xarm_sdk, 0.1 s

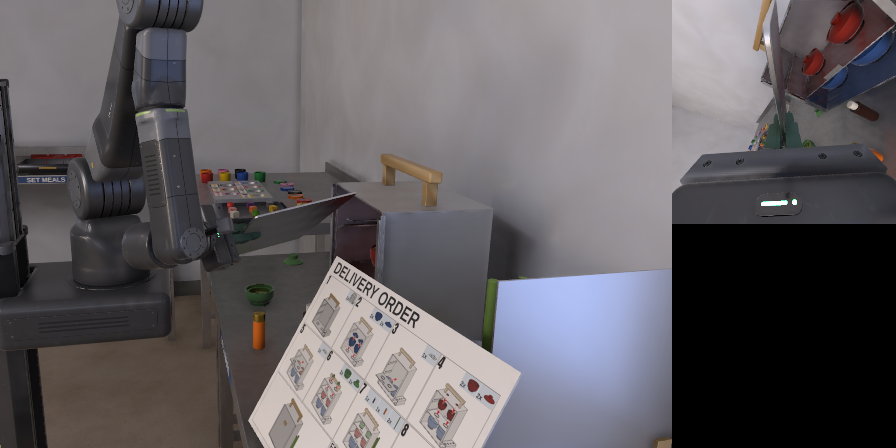R 323 -113 1014, 79 61 -10, 25 -47 -85, 4. Base. Camera 173 -1202 1306, 27 93 -24, 96 -27 3
arm.set_servo_cartesian([323.1, -113.3, 1014.3, -96.6, -31.4, -49.1])
arm.set_gripper_position(28)
base.move(0.0, 0.0, 0.0)

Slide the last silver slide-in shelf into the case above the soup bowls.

arm.set_servo_cartesian([324.9, -112.9, 1003.5, -93.8, -22.2, -53.4])
arm.set_gripper_position(3)
base.move(0.0, 0.1, 0.0)
